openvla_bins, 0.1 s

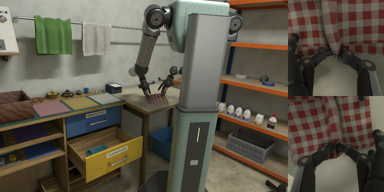R 163 -22 1721, -39 83 40, -4 -45 89, 0, tips 0 -12 144, 23 78 145, 0 7 144, -23 77 145. L 35 7 1713, 27 88 40, 2 41 -91, 1, tips 0 11 143, 23 -78 145, 0 -7 143, -23 -84 143. Base. Camera 1286, 6 -96 -29

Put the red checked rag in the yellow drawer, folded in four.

128 126 128 131 128 129 0 128 128 128 128 128 128 128 128 128 128 128 128 128 125 127 132 127 128 0 128 131 130 128 128 128 128 123 130 128 128 128 128 128 128
